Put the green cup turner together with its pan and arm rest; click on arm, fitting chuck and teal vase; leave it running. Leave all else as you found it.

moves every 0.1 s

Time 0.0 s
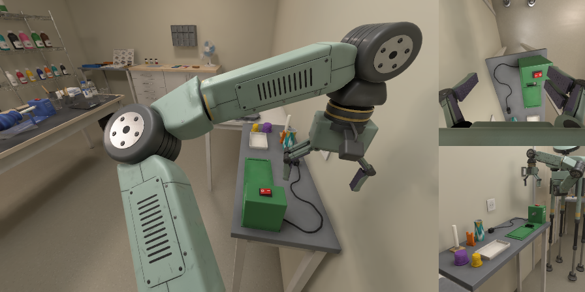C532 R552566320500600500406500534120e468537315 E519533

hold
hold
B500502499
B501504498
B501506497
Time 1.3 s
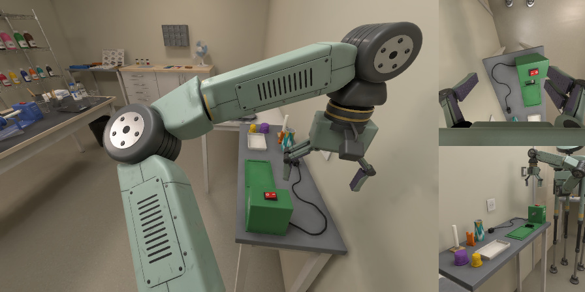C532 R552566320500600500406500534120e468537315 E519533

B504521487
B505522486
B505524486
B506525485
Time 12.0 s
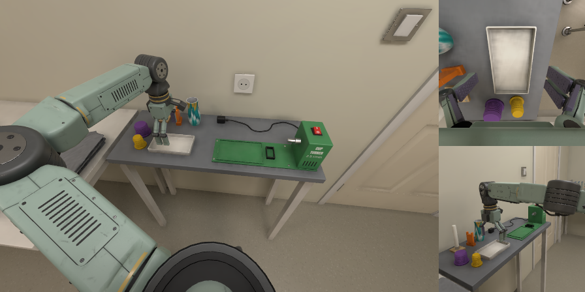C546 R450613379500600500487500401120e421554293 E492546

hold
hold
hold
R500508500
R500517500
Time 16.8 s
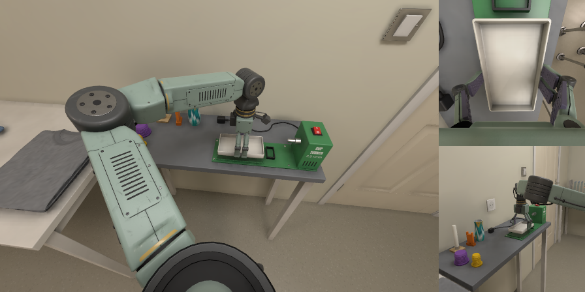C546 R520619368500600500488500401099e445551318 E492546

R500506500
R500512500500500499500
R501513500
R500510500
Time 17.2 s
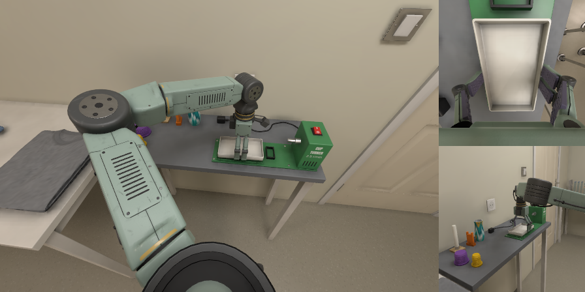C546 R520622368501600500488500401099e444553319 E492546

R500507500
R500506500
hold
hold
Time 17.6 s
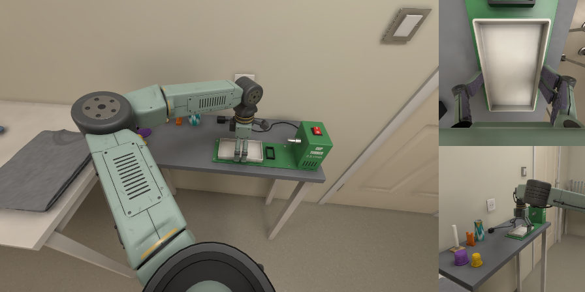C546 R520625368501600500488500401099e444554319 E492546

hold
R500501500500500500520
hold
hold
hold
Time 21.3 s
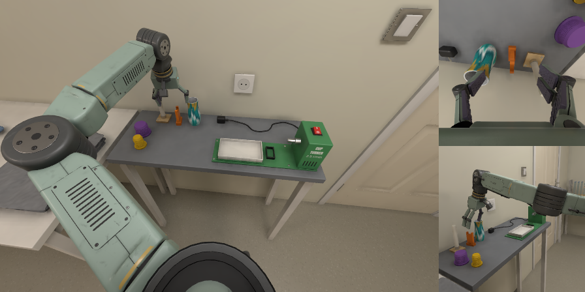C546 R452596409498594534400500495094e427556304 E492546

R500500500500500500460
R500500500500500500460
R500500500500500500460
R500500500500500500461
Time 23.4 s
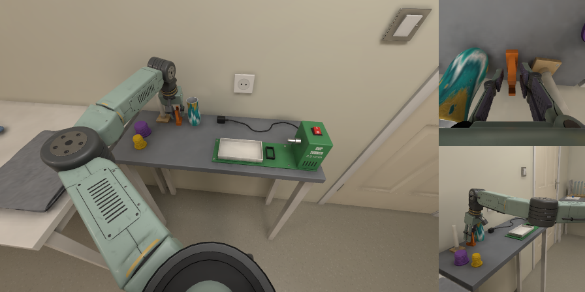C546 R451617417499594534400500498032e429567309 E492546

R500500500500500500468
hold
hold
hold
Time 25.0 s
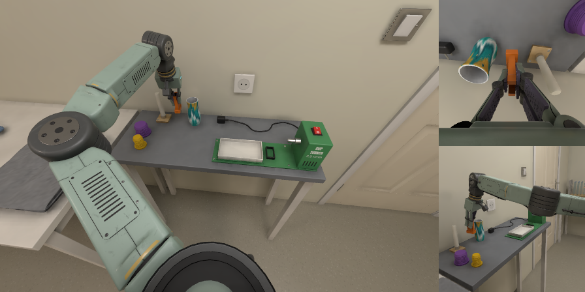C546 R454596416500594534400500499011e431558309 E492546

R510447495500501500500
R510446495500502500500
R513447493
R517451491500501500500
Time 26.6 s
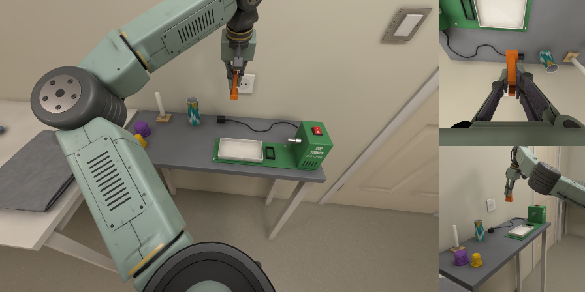C546 R512563385502594535400500507011e444540313 E492546

R539530479
R537535481
R535537482500502499500
R533537482
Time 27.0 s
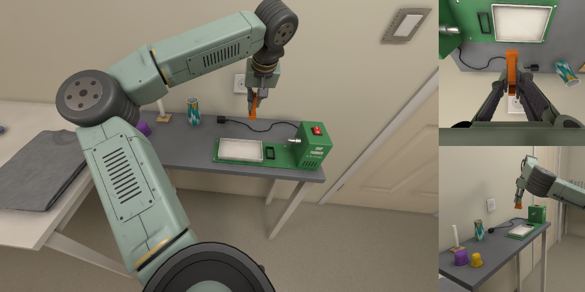C546 R529580376503594534400500509011e448543317 E492546

R533538482
R534538482500502500500
R533539483
R531540483
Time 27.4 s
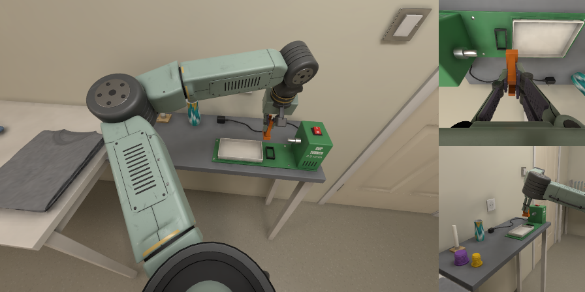C546 R544597368503594534401499511011e454547323 E492546

R524538487499501499500
R514532492
R505521497
R501509499
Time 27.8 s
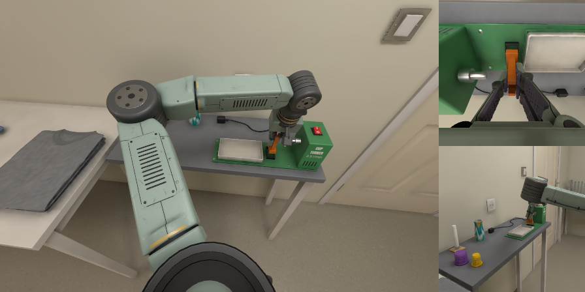C546 R549609365504594534401500512011e458552327 E492546

hold
hold
R500504500
R500509500
R500511500
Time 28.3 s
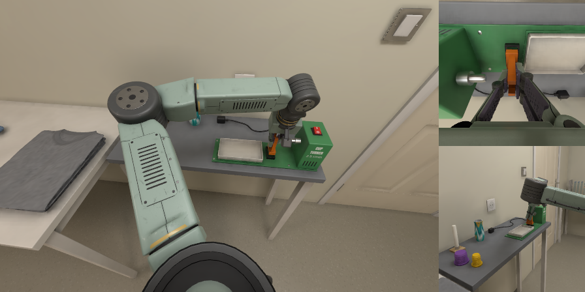C546 R549610365504594534401500512011e458553327 E492546

R499509500
R499507500
R500506500
R500507500500500500500
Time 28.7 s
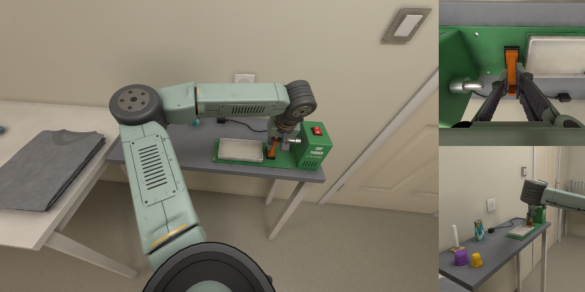C546 R549614365504594534401500512011e458555328 E492546

R500506500
R500504500
hold
hold
R500501500500500500533
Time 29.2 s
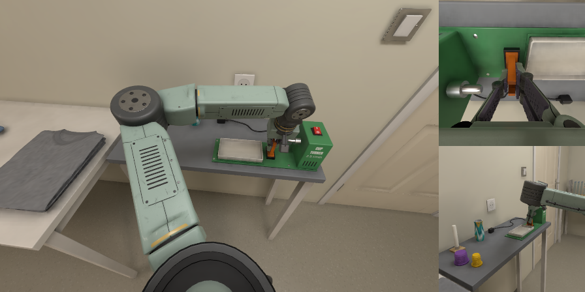C546 R549616365504594534401500512011e458555328 E492546

hold
hold
hold
hold
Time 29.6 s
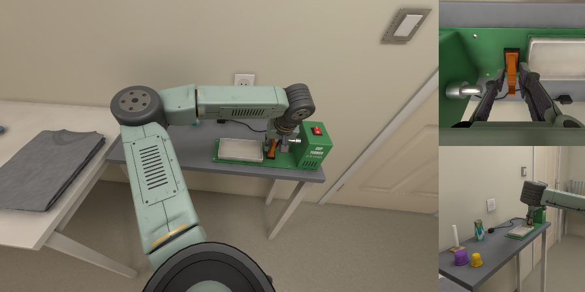C546 R549616365504594534401500512032e458556328 E492546

R500500500
hold
hold
R500495498
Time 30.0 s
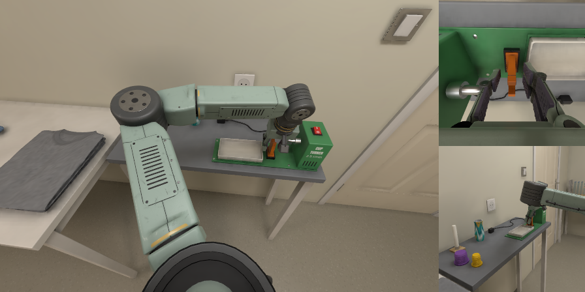C546 R549616365504594534401500512044e458556328 E492546

R499485494
R497471492500499500500
R493458493501497501500e497481492
R487452498501494501500
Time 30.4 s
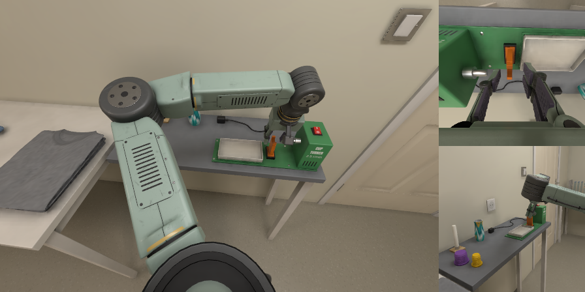C546 R547602362503594535400499509044e456550326 E492546

R482452504501492501500
R476457510501491502500
R468463515502491502500
R462472518502491502500
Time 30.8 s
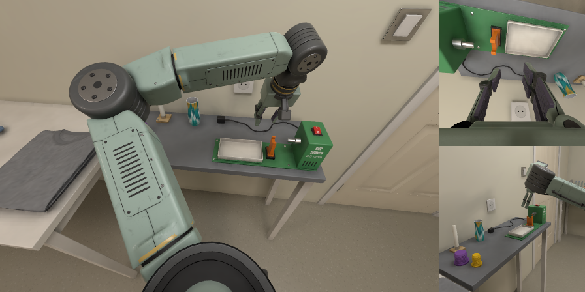C546 R535584367496593537400498496044e453541320 E492546

R457481520502491502500
R453489522502491502500
R452495523503491501500
R452498523503491501500
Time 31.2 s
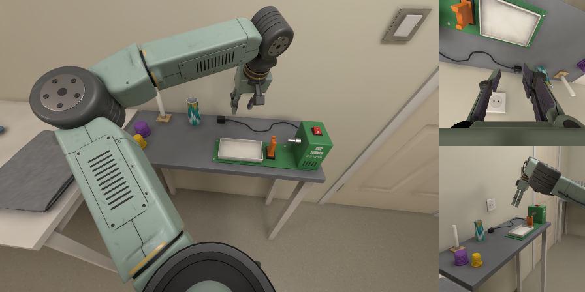C546 R515580376490591539402496483044e444540313 E492546

R451499523503490501500
R452500522503491502500
R453500522503491502500
R452500522503491501500
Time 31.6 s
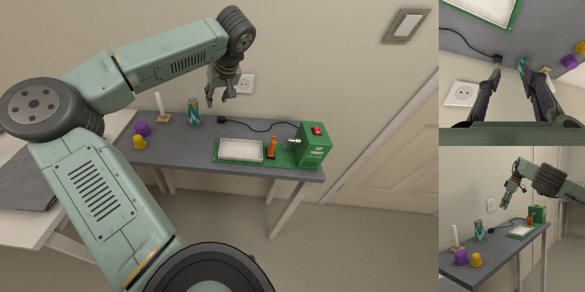C546 R494579386482590541405496469044e436541307 E492546

R452500522503491501500e487508491
R452500522504492502500
R452500523504492502500
R452499522504491501500
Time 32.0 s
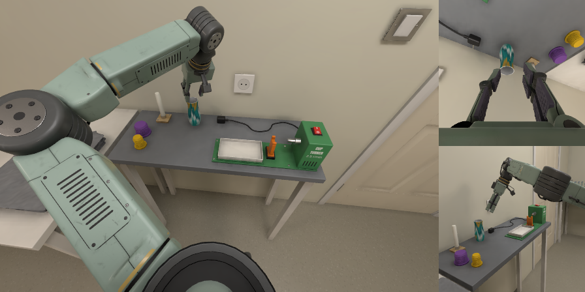C546 R474580396476587542410496457044e431544303 E492546

R452500522504491501500
R452500522505492501500
R452500523505492501500
R453502523505491501500
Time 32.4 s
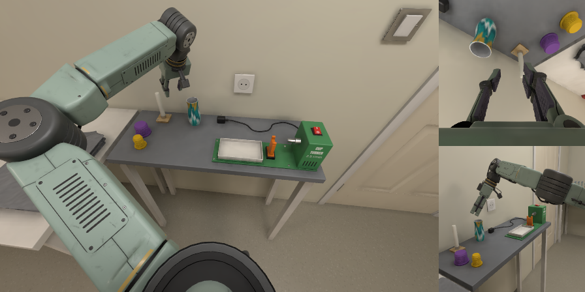C546 R453579406470584544416498446044e429546301 E492546

R454506524505491501500
R462511522504493501500
R476515517
R488513511501499501500
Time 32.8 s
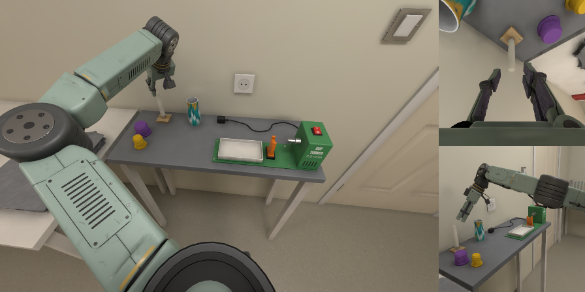C546 R439584414465583545421500439044e429550303 E492546

R497507505
hold
hold
hold
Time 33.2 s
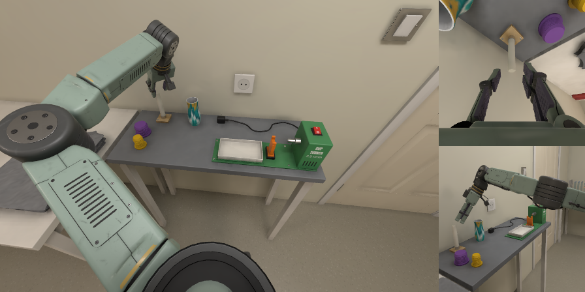C546 R438585415465582545421499439044e429551304 E492546

R496509504500500500508
R493517509
R491523513
R490525514
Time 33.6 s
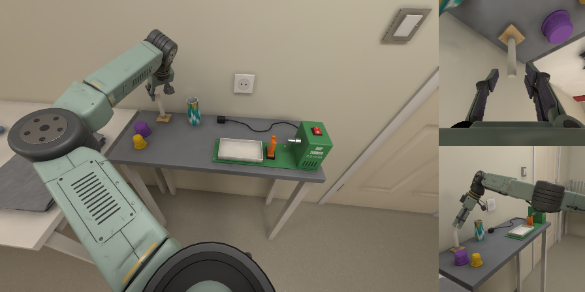C546 R435593419465582545421499439052e429554306 E492546

R490522512
R493517509501500500500
R496510506e500509503
R497506503e499508501
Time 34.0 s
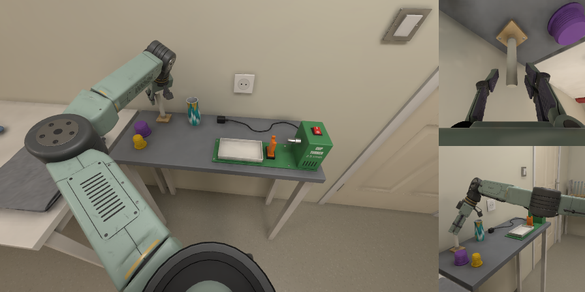C546 R433599423465582545421500439052e430559308 E492546

hold
hold
R500500500
hold
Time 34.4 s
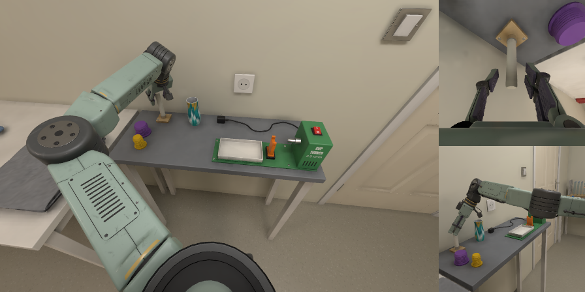C546 R432600423465582545421500439052e430560308 E492546

R500500500500500500460
R500499500500500500460
R500499500500500500460
R500500500500500500460
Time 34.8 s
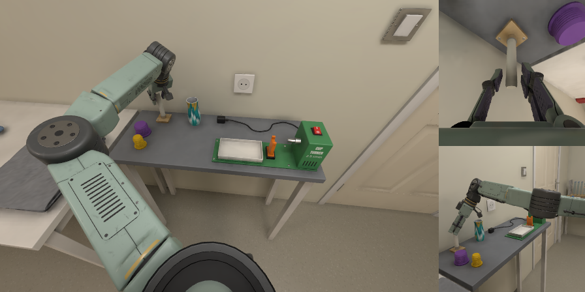C546 R432600423465582545421500439033e430560308 E492546

R500500500500500500463
hold
hold
hold
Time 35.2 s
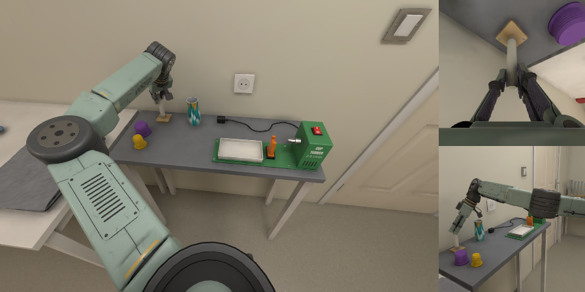C546 R432600423465582545421500439020e430560308 E492546

hold
hold
R500498500
R500489500
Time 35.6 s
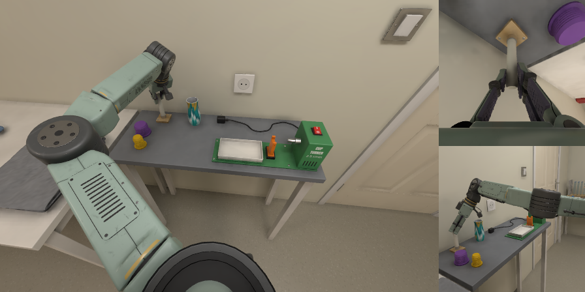C546 R432599423465582545421500439019e430560308 E492546

R501477500500500499500
R504464498499499495500
R508455496499497490500
R515451492498496486500
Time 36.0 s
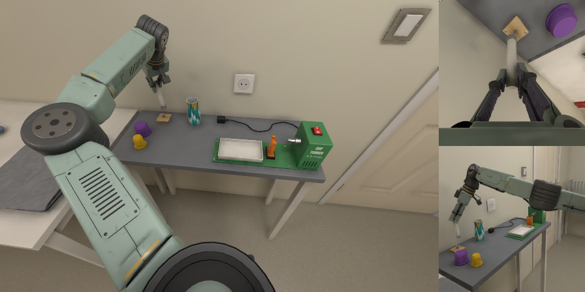C546 R435583421472586544423507437019e433553309 E492546

R522454488498496483500
R532460483497495481500
R538470479496494481500
R544481477495494481500
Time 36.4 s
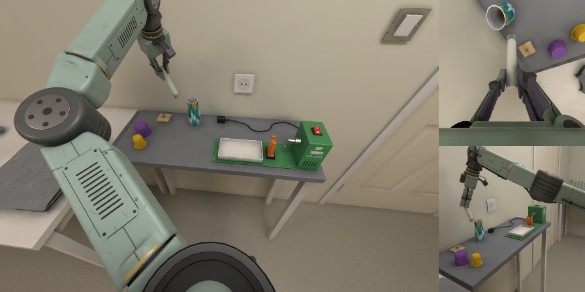C546 R449567414494592538433524430019e436547309 E492546

R546489475494495481500
R548496473494495481500
R549499473493494481500
R549502472492494481500
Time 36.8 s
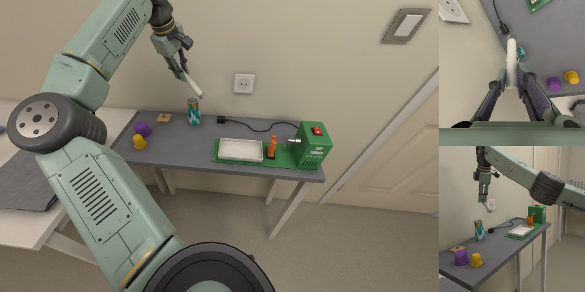C546 R470565402516594530447534422019e434548307 E492546

R548505473491494482500
R549509473490494482500
R549512473490495482500
R546517475490495483500
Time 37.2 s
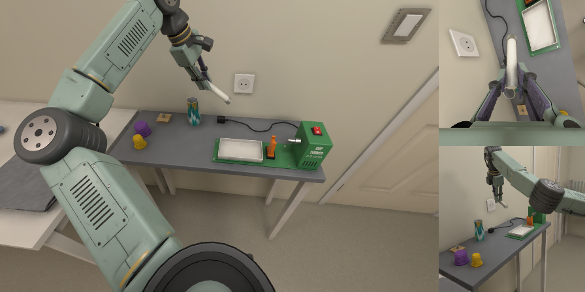C546 R490568390538590520463535414019e431554307 E492546

R545523475489495482500e492534503
R543528476488495483500
R541531477487495483500
R540533477487496484500
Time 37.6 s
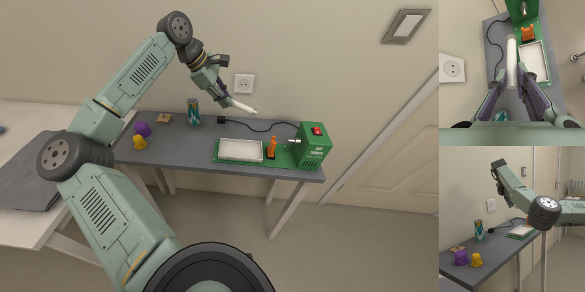C546 R508580380558581508477526406019e428568308 E492546

R539536477486496484500
R538536479486497485500
R537535479486497485500
R535538480486497485500
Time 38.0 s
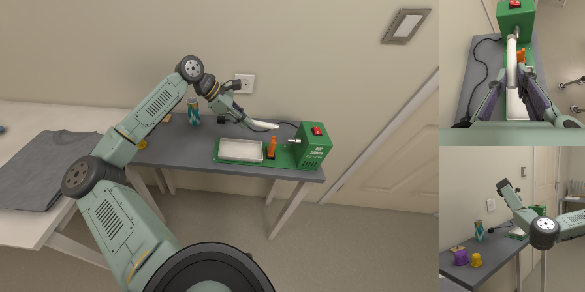C546 R524595371574567496486510402019e427586308 E492546

R527539484487498487500
R517535490491499491500
R508528495495500496500
R502516498
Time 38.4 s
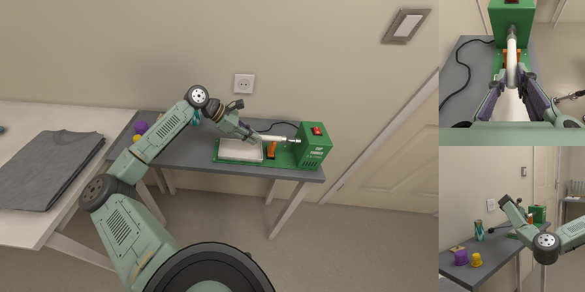C546 R531609367581557490487500401019e429601305 E492546

R500506500
hold
hold
R503499500
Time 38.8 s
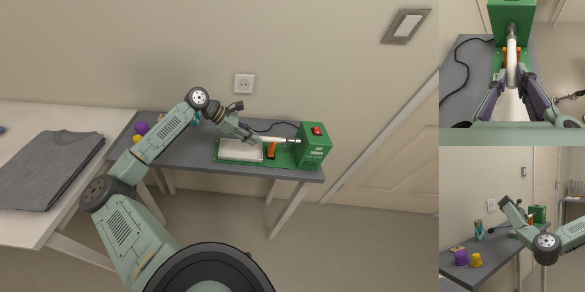C546 R531609367581558490487500401019e429602305 E492546

R506499499
R508500499
R509500499
R510500499
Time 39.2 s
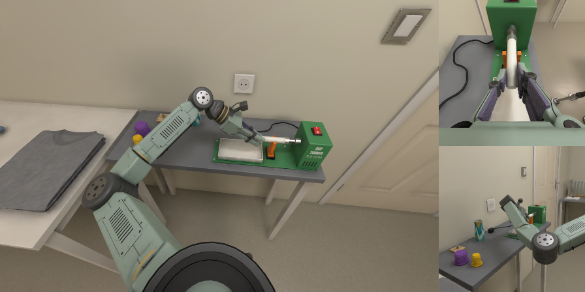C546 R534609367581558490487500401019e430602306 E492546

R512500499
R513500499
R512499498
R511499498
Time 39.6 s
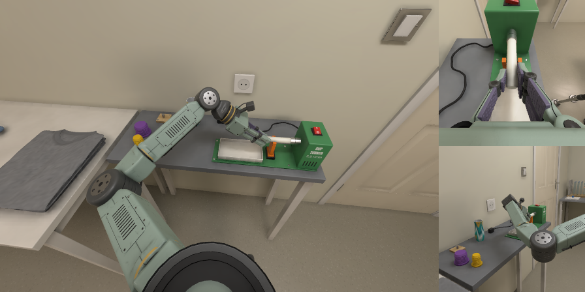C546 R539609366581558490488500401019e432601309 E492546

R511500499
R515500498500500498500
R517500497
R518500497
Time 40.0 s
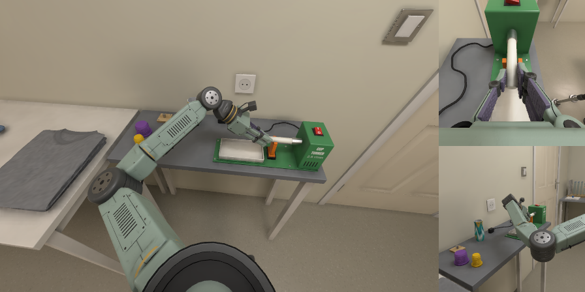C546 R540609366580559490487500401019e433601309 E492546

hold
R513500498
R508500498
R504500499500500499500
R502500499
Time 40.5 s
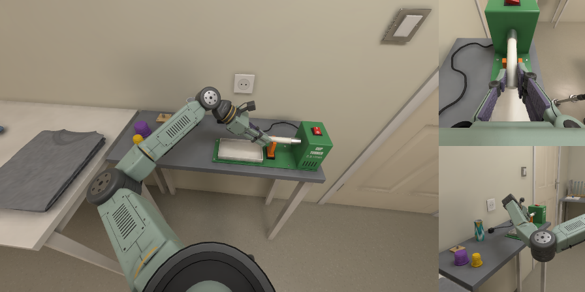C546 R539609366580559490488500401019e432601309 E492546

R500500499
R499500499
hold
hold
R499500500500500500540
